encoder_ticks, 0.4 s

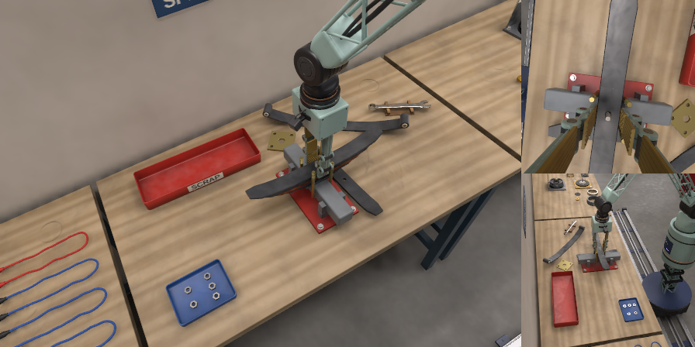R joints -12 36 107 0 37 -77, 752 154 149, 0 0 -100, 100 -1 0, 44. Torso joints 158. Base. Camera 224 539 960, 57 -23 -79, -48 -87 -9
1911,2458,3263,2049,2474,1167,44,158,0,0,2048

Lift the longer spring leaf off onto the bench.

1911,2422,3248,2048,2522,1168,35,158,0,0,2048
